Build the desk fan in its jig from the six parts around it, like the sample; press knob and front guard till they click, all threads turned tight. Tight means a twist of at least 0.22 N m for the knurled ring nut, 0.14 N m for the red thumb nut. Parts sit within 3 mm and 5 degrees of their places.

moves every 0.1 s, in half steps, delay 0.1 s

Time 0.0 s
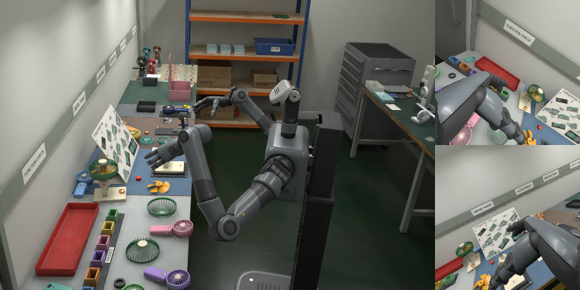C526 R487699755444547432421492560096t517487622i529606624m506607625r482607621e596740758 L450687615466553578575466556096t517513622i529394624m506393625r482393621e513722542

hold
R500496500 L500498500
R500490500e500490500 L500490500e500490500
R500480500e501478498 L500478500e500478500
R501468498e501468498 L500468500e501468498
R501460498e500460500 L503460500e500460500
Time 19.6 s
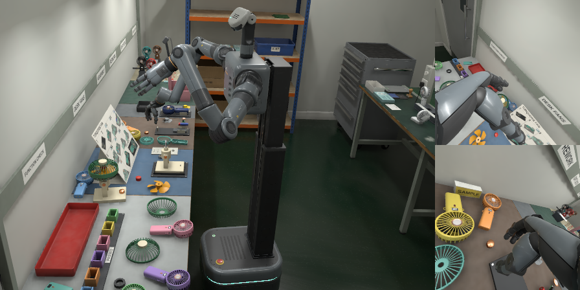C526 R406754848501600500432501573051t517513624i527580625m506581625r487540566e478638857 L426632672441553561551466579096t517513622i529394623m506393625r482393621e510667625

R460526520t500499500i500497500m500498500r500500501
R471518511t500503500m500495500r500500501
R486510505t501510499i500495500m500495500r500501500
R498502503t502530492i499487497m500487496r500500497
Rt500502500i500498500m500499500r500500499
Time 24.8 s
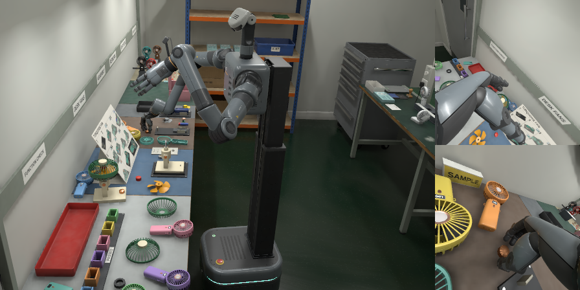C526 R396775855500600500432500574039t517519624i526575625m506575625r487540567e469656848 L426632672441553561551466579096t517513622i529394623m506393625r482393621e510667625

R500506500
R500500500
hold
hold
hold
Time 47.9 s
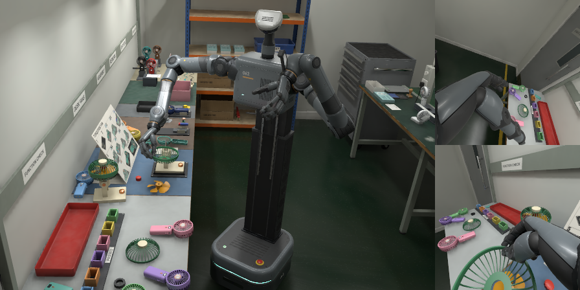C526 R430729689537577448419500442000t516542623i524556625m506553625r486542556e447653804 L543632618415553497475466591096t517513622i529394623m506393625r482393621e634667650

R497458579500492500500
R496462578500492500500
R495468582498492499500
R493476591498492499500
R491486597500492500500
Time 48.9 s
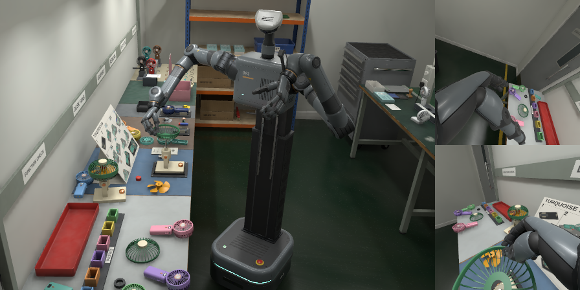C526 R428720730543577453426500432000t516542623i524556625m506553625r486542556e469645833 L543632618415553496475466591096t517513622i529394623m506393625r482393621e634667650

hold
hold
R500500500
R500506497500500497500
R496524492501500488500
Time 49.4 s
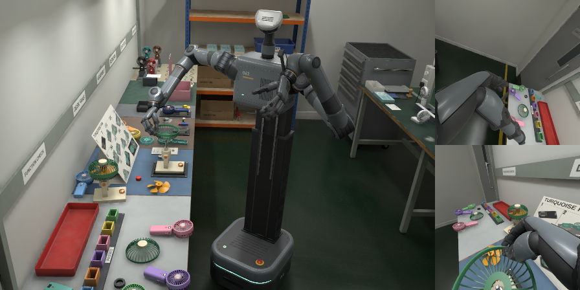C526 R428720731544577453427500432000t516542623i524556625m506553625r486542556e470646834 L543632618415553496475466591096t517513622i529394623m506393625r482393621e634667650

R494538488501500486500
R495546491
R498546496
R500538500
R502526501
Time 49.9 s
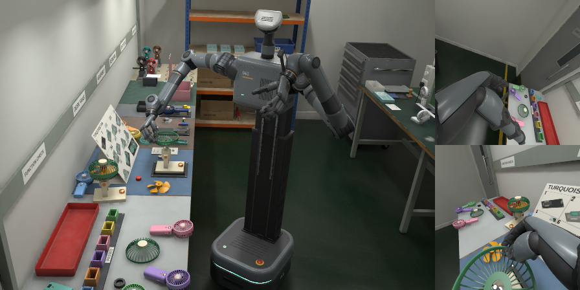C526 R427731729550573453427506432000t516542623i524556625m506553625r486542556e466652830 L543632618415553496475466590096t517513622i529394623m506393625r482393621e634667650

hold
hold
R500500500
hold
R500500500501500498500
R500502500t506530485i499483492m500485491
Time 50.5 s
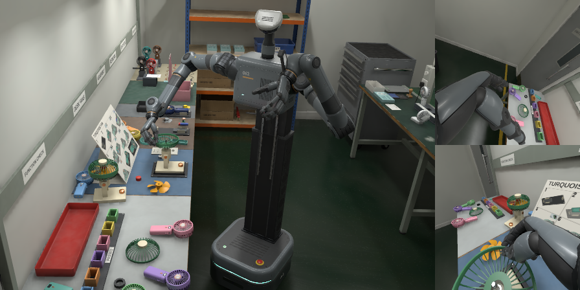C526 R427734729549573453427506432000t516542623i524556625m506553625r486542556e466654829 L543632618415553496475466591096t517513622i529394623m506393625r482393621e634667650

R501506498
R501508498
R500508500
R500508500
R500508500
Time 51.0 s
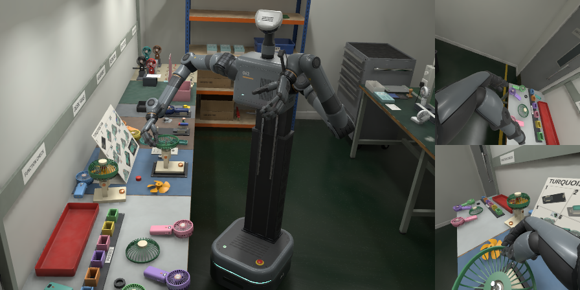C526 R427735729550573454427506432000t517542623i524556624m506553625r486542556e466655829 L543632618415553496475466590096t517513622i529394623m506393625r482393621e634667650

R500510500
R500510500
R500508500
R500508500
R500508500
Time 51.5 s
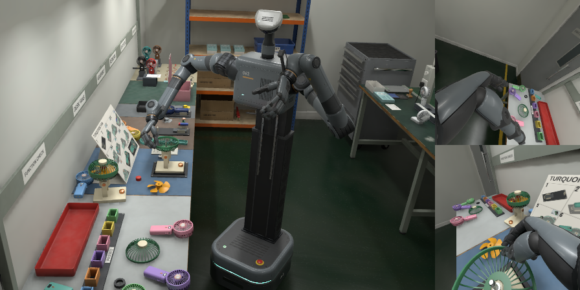C526 R427738729550573454427506432000t517542623i524556624m506553625r486542556e466657828 L543632618415553496475466591096t517513622i529394623m506393625r482393621e634667650

R500508500
R502508501
hold
R500502500
hold
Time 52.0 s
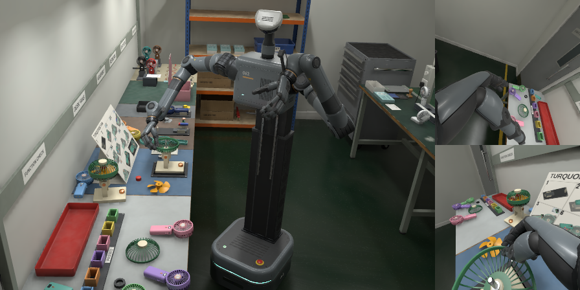C526 R427740729550573454427506432000t517542623i524556624m506553625r486542556e466659828 L543632618415553496475466591096t517513622i529394623m506393625r482393621e634667650

hold
Rt504526488i499485494m500487493
Rt502511496i499494498m500494497
Rt500499500i500501500m500501500
R499496502t500499500i500501500
R498478503t500499500i500502500m500502500
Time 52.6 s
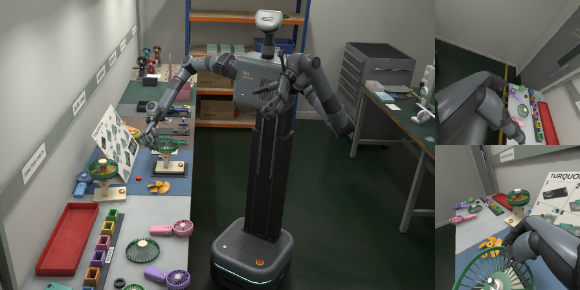C526 R427740729550573454427506432000t517540624i524557625m506554625r486542556e466659828 L543632618415553496475466591096t517513622i529394623m506393625r482393621e634667650

R494456505t500499500i500502500m500502500e501472508
R495440506t500496500i500504500m500505500
R496434505t501489499i501510500m500510500r500499505
R499444502t501488499i501510500m500510500
R500458500i501506500r500500506
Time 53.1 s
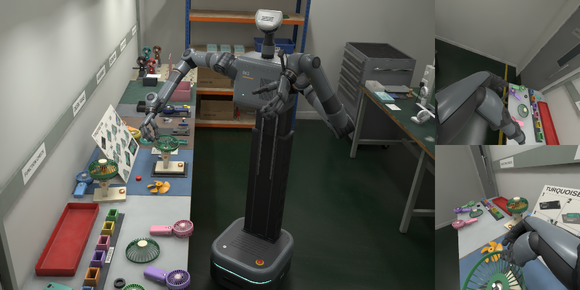C526 R426726730549574454427506432014t517533624i525564625m506562625r487542559e466650830 L543632618415553496475466591096t517513622i529394623m506393625r482393621e634667650

R500478500t500496500i500501500r500499505
Rr500499505
hold
hold
hold
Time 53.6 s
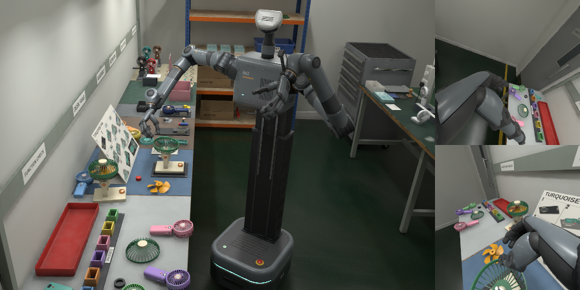C526 R426722730550573454427506432024t517526623i525567625m506567625r487541566e467646831 L543632618415553496475466591096t517513622i529394623m506393625r482393621e634667650

hold
hold
hold
B500500505
B500500514
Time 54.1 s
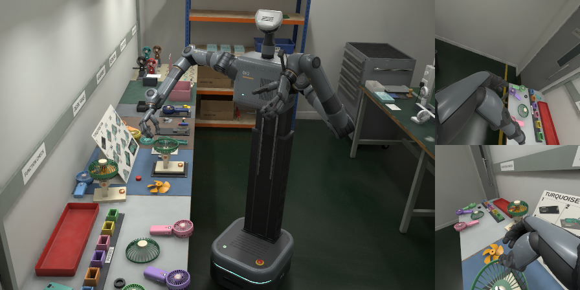C526 R426722730550573454427506432024t517526623i525567625m506567625r487541566e467646831 L543632618415553496475466590096t517513622i529394623m506393625r482393621e634667650

B500500525
R502500497 B500500534
L504500498 B500500542
B500500549
R501498498 L503500500 B500500556
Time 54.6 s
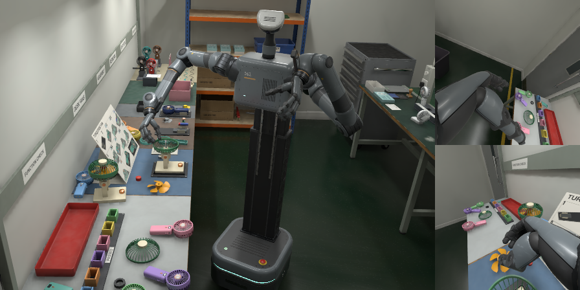C526 R430723714555573460435506424024t517526623i525567625m506567625r487541566e460646821 L560632616416553487465466587096t517513622i529394623m506393625r482393621e644667657

B500500563
B500500569
L503500500 B500500574
R503500500 B500500577
B500500580
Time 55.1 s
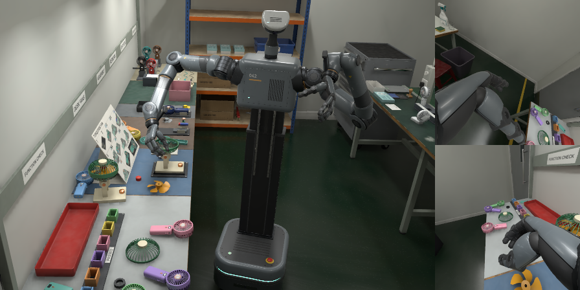C526 R446722681563573474456506410024t517526623i525567625m506567625r487541566e449646793 L596632618422553467444466576096t517513622i529394623m506393625r482393621e666667678

B500500583
R500500500 L500500503 B500500584
B500500584
B500500582
B500500579
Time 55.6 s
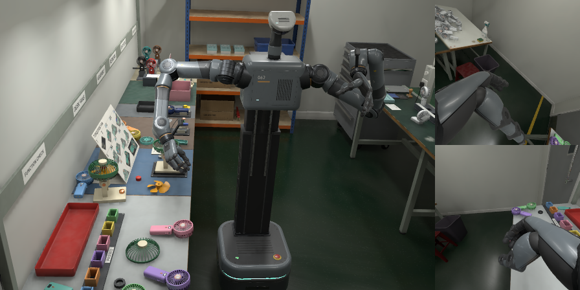C526 R472723650568573493482506402024t517526623i525567625m506567625r487541566e444646755 L633632630434553446426466558096t517513622i529394623m506393625r482393621e686667711

L500500500 B500500575
B500500571
B500500566
B500500559
B500500552
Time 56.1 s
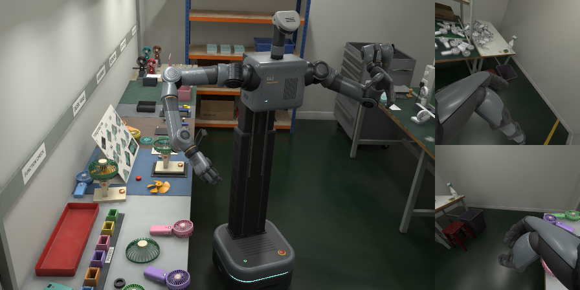C526 R506723627567573511510506401024t517526623i525567625m506567625r487541566e450646721 L666632653451553430413466535096t517513622i529394623m506393625r482393621e695667745

R497500500 B500500544
B500500536
L497500498 B500500527
B500500519
R497500500 B500500510
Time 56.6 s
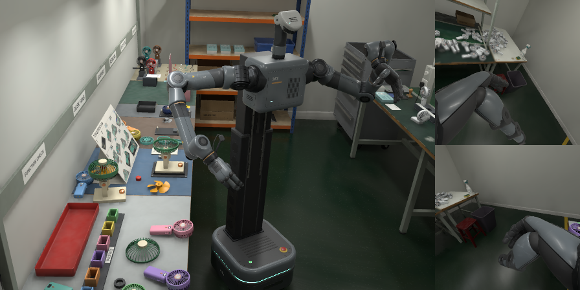C526 R528723619564573522526506404024t517526623i525567625m506567625r487541566e457646703 L682632670463553423408466520096t517513622i529394623m506393625r482393621e696667765

L498498499 B502500500
B507500491
B513500483
B520499475
R500502497 L502504491 B527499467
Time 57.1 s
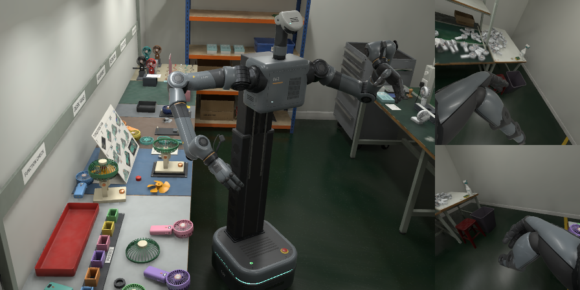C526 R527722617565573521524506403024t517526623i525567625m506567625r487541566e459646701 L682631665462552424409466522096t517513622i529394623m506393625r482393621e697667761

B533499460
B539498454
B545498447
L498500496 B550497441
R498502496 B554497437
